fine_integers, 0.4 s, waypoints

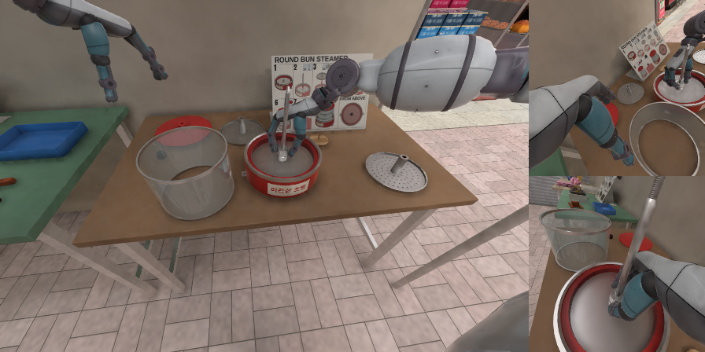R 686 -269 102, -23 26 -94, 77 64 -1, 33, tips 21 31 154, 33 84 155, 9 84 154. L 802 72 315, -13 -12 -98, -71 70 1, 119, tips 21 14 152, 30 -130 154, 6 -130 154. Base. Camera 251 -30 493, 64 -26 -73, -37 -93 0
68570,-26918,10204,-12010,-25398,-2017,3283,2111,3111,15354,3318,8425,15476,928,8443,15391,80179,7213,31505,11493,-27451,874,11900,2144,1351,15194,2990,-12959,15360,580,-13011,15448,0,0,0

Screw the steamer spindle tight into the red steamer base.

68714,-26928,10308,-3119,-27622,-459,3266,2108,3099,15357,3319,8440,15480,929,8438,15395,80195,7239,31493,11489,-27439,881,11900,2142,1350,15195,2992,-12959,15360,581,-13011,15448,9,2,1
